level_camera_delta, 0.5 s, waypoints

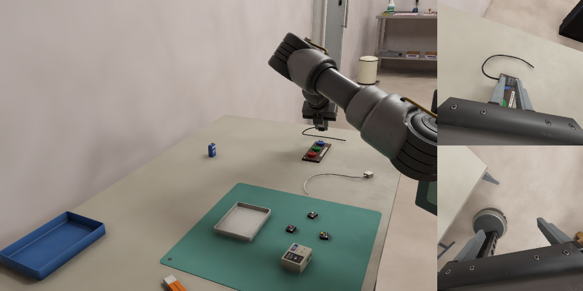R 844 323 1269, 0 100 0, 90 0 44, 110. L 351 489 1337, 25 79 56, 92 0 -40, 21. Base. Camera 576, -2 38 92, 100 4 0

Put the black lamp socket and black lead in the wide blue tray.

L490384492500498500479
